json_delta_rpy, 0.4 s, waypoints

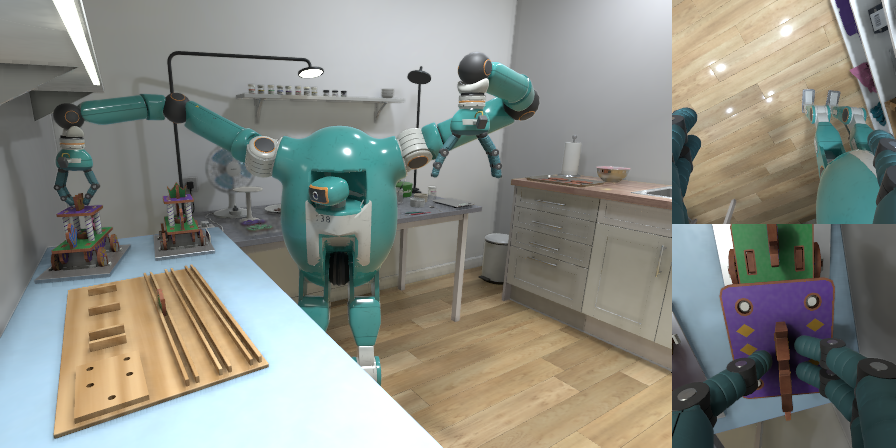R 167 -757 197, 0 -5 -100, 27 -96 5, 17, tips 0 -18 146, 12 16 147, -12 17 147. L 316 313 299, 0 0 -100, 0 -100 0, 126, tips 0 75 145, 12 -74 147, -12 -74 147. Base. Camera 1286 15 414, -97 -2 -25, -2 100 0

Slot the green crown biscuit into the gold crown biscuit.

{"right": {"position": {"x": 0.1, "y": 0.1, "z": 20.5}, "grip": 0.15, "thumb": {"thumb_x": 0.0, "thumb_y": -1.0, "thumb_z": 0.0}, "index": {"index_x": 0.0, "index_y": 1.0, "index_z": 0.0}, "middle": {"middle_x": 0.0, "middle_y": 1.1, "middle_z": 0.0}}, "left": {"position": {"x": 0.3, "y": -0.1, "z": -0.2}}}
